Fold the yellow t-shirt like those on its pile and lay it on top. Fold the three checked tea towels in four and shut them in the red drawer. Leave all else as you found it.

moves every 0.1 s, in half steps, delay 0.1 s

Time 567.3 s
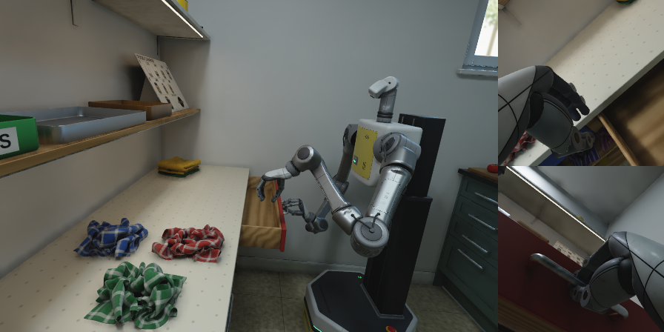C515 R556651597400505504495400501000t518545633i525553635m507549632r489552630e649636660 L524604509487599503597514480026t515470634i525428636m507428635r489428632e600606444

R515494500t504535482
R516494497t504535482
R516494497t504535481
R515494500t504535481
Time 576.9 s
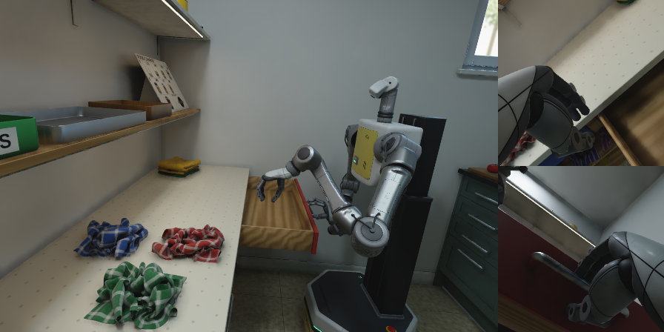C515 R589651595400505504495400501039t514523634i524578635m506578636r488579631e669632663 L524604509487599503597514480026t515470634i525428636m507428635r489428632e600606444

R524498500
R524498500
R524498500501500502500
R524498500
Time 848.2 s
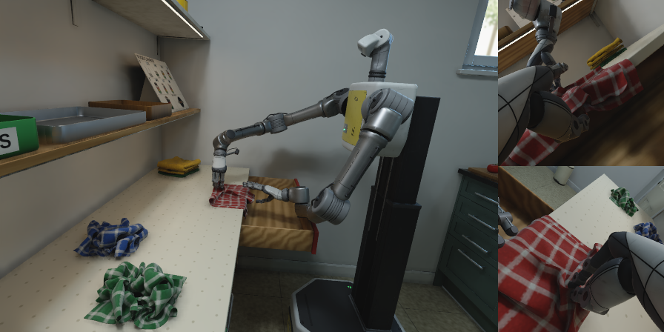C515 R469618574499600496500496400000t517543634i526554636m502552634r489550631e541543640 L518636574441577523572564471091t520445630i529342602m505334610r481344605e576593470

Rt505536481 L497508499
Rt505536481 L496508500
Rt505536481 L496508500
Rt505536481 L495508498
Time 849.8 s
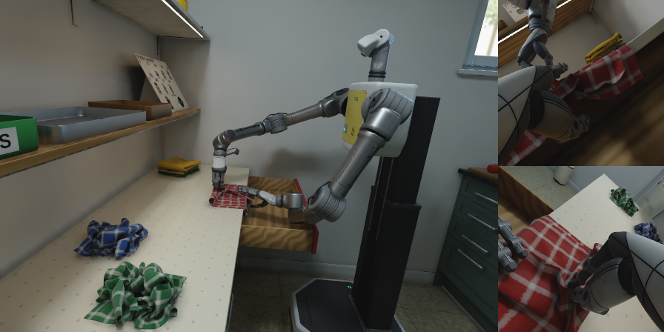C515 R469618574499600496500496400000t517543634i526554636m502552634r489550631e541543640 L511643574440576524570565471091t520445630i530342602m505334610r481344605e573592473

Rt505536481 L490500498501500502500
Rt505536481 L491498500502500504500
Rt505536481 L491498500
Rt505536481 L490500498501500502500
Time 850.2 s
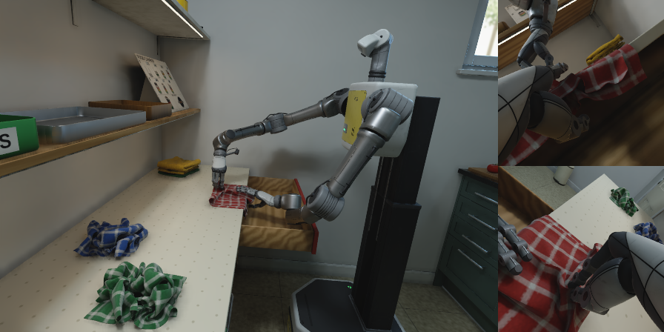C515 R469618574499600496500496400000t517543634i526554636m502552634r489550631e541543640 L509643574438574525568567472091t520445630i530342602m505334610r481344605e572591474

Rt505536481 L490500498501500502500
Rt505536481 L491498500502500504500
Rt505536481 L491498500
Rt505536481 L490498498502500504500
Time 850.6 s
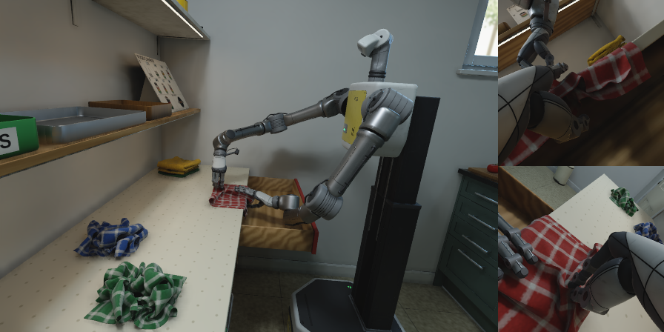C515 R469618574499600496500496400000t517543634i526554636m502552634r489550631e541543640 L506644574437573526567568472091t520445630i530342602m505334610r481344605e571591475

Rt505536481 L491498500
Rt505536481 L491500500501500502500
Rt505536481 L490498498501500502500
Rt505536481 L491498500
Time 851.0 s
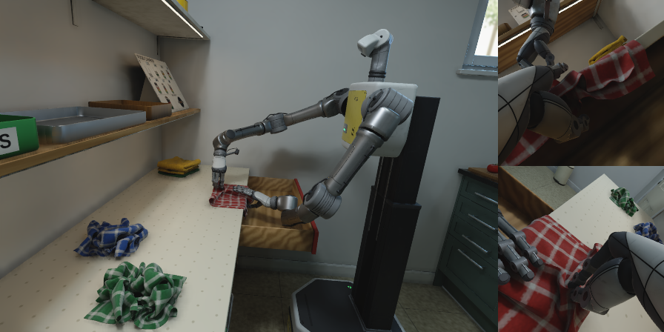C515 R469618574499600496500496400000t517543634i526554636m502552634r489550631e541543640 L504644574435572526566570473091t520445630i530342602m505334610r481344605e570590476

Rt505536481 L491498500501500502500
Rt505536481 L491498500502500504500
Rt505536481 L490496498
Rt505536481 L491496500501500502500
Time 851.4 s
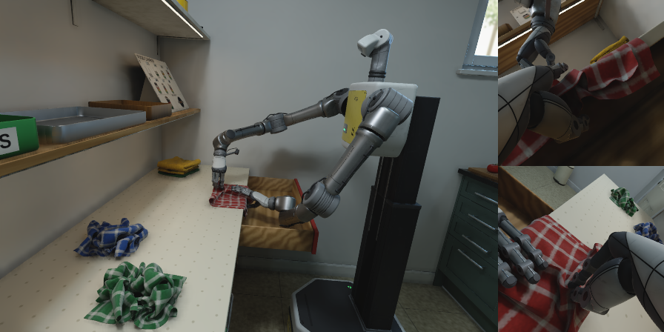C515 R469618574499600496500496400000t517543634i526554636m502552634r489550631e541543640 L501644574434570527565571473091t520445630i530342602m505334610r481344605e569590477

Rt505536481 L490498498502500504500
Rt505536481 L491498500
Rt505536481 L491496500502500504500
Rt505536481 L495492498
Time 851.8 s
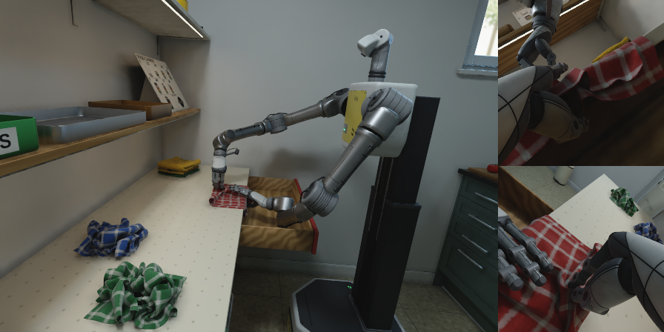C515 R469618574499600496500496400000t517543634i526554636m502552634r489550631e541543640 L499643575433569528564573474091t520445630i530342602m505334610r481344605e568589478

Rt505536481 L499490498501500502500e490494502
Rt505536481 L501488497501500502500
Rt505536481 L502486499
Rt505536481 L502486499501500502500
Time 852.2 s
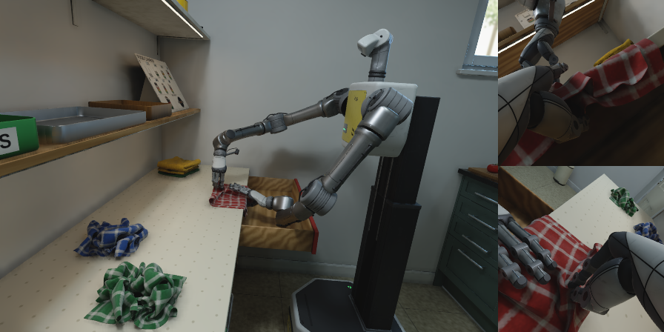C515 R469618574499600496500496400000t517543634i526554636m502552634r489550631e541542640 L498642574432568528562574474091t520445630i530342602m505334610r481344605e566588478

Rt505536481
Rt505536481
Rt505536481
Rt505536481
Rt505536481
Rt505536481 L504496500
Rt505536481
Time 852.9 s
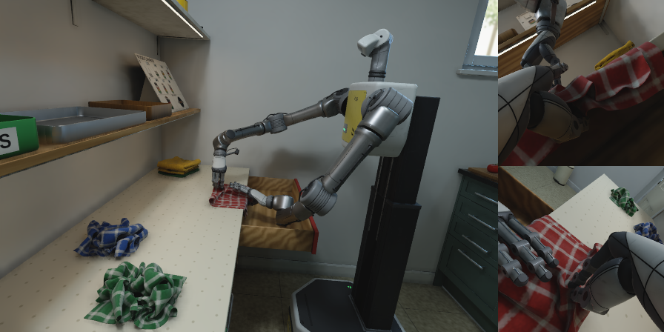C515 R469618574499600496500496400000t517543634i526554636m502552634r489550631e541543640 L498640575431567528562574474091t520445630i530342602m505334610r481344605e566588477

Rt505536481 L507496501
Rt505536481 L510496502
Rt505536481 L512494501
Rt505536481 L512494501501498502500
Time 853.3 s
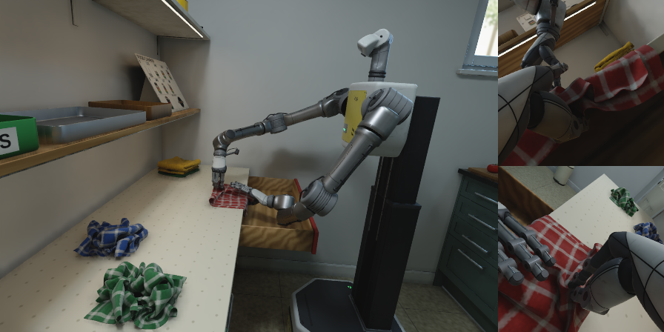C515 R469618574499600496500496400000t517543634i526554636m502552634r489550631e541543640 L500640575431567528562574474091t520445630i530342602m505334610r481344605e567588477

Rt505536481 L512494501
Rt505536481 L512494501
Rt505536481 L512494501
Rt505536481 L511494499
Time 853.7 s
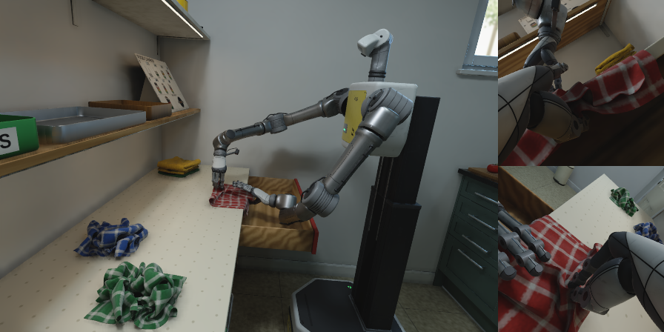C515 R469618574499600496500496400000t517543634i526554636m502552634r489550631e541543640 L502639576431567528562575475091t520445630i530342602m505334610r481344605e568589477

Rt505536481 L512494501
Rt505536481 L512494501
Rt505536481 L511492499
Rt505536481 L506492499
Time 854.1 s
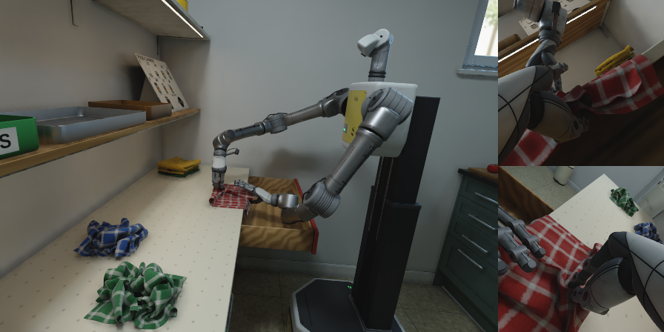C515 R469618574499600496500496400000t517543634i526554636m502552634r489550631e541543640 L504638576431567528562575475091t520445630i530342602m505334610r481344605e569590477

Rt505536481 L504490498
Rt505536481 L504488498
Rt505536481 L504488498
Rt505536481 L504488498
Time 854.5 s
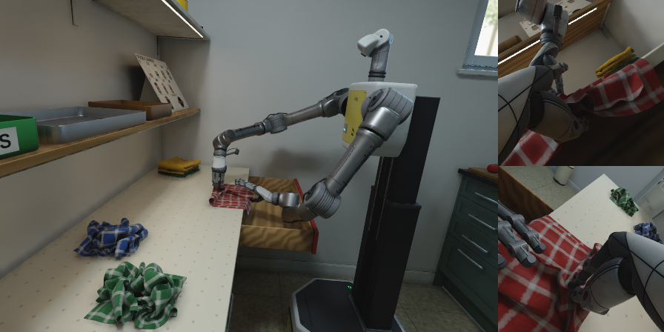C515 R469618574499600496500496400000t517543634i526554636m502552634r489550631e541543640 L504636576431567528562575475091t520445630i530342602m505334610r481344605e569590476

Rt505536481 L504488498
Rt505536481 L502490499
Rt505536481 L501492497
Rt505536481 L501492497
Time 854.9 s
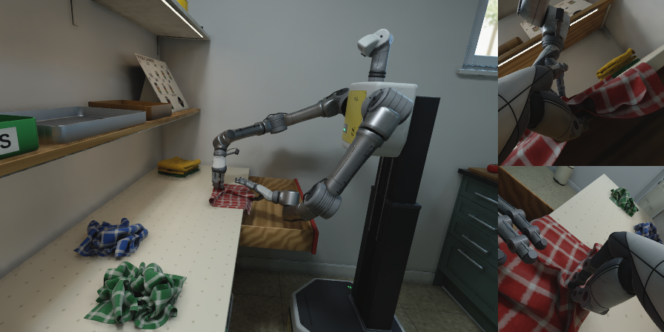C515 R469618574499600496500496400000t517543634i526554636m502552634r489550631e541543640 L505634576431567528562575475091t520445630i530342602m505334610r481344605e569590475

Rt505536481
Rt505536481
Rt505536481
Rt505536481
Rt505536481
Rt505536481
Rt505536481 L502496499
Rt505536481 L502492499
Rt505536481 L502490499
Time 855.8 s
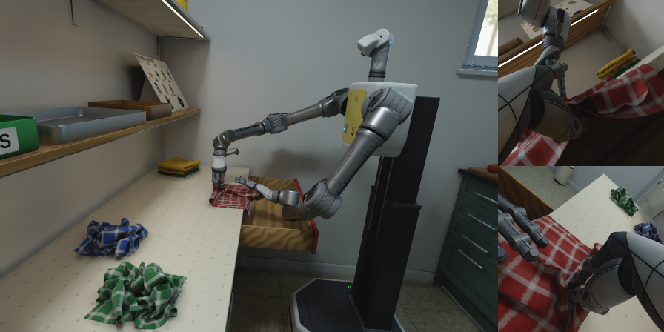C515 R469618574499600496500496400000t517543634i526554636m502552634r489550631e541543640 L505633576431567528562575475091t520445630i530342602m505334610r481344605e569590475

Rt505536481 L501488497
Rt505536481 L501486497502502499500
Rt505536481 L502486499
Rt505536481 L502486499500500500500e489494496
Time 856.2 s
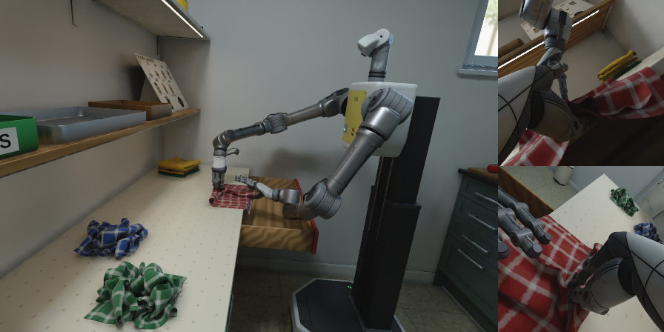C515 R469618574499600496500496400000t517543634i526554636m502552634r489550631e541543640 L505631576431567528562574475091t520445630i530342602m505334610r481344605e569589473

Rt505536481 L501486497
Rt505536481 L499488498
Rt505536481 L498490496
Rt505536481 L498490496
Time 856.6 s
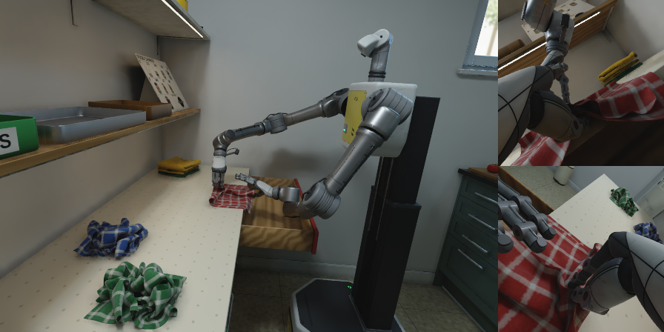C515 R469618574499600496500496400000t517543634i526554636m502552634r489550631e541543640 L505629576431567528562574475091t520445630i530342602m505334610r481344605e568589473

Rt505536481 L497492497t500499499
Rt505536481 L498494496
Rt505536481
Rt505536481 L502498499t500500501
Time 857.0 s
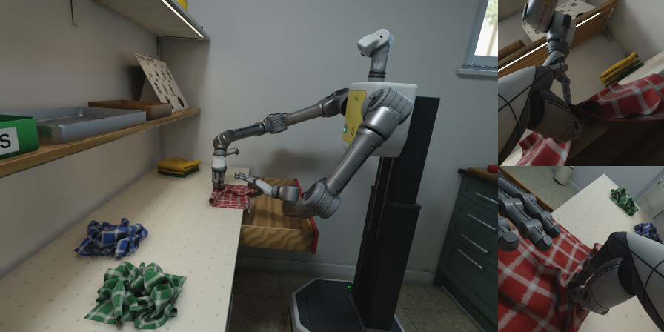C515 R469618574499600496500496400000t517543634i526554636m502552634r489550631e541543640 L504627575431567528562574475091t520445629i530342602m505334610r481344605e567588472

Rt505536481
Rt505536481
Rt505536481 Li499510511m501507507r502508509
Rt505536481 Lm502513513r505513512
